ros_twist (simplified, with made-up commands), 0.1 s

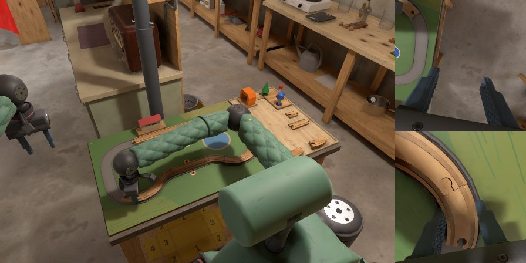R 557 251 28, 0 1 -100, -96 27 0, 39. L 621 479 364, 0 0 -100, -1 100 0, 54. Base. Camera -121 265 965, 67 -29 -68, -41 -91 -2

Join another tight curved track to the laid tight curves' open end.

right_twist: {linear: {x: 0.000, y: 0.000, z: 0.000}, angular: {x: -0.01, y: 0.02, z: 0.00}}
right_gripper: {position: 0.054}
left_twist: {linear: {x: 0.000, y: 0.000, z: 0.000}, angular: {x: 0.00, y: 0.00, z: 0.00}}
left_gripper: {position: 0.054}
cmd_vel: {linear: {x: 0.000, y: 0.000}, angular: {z: 0.00}}
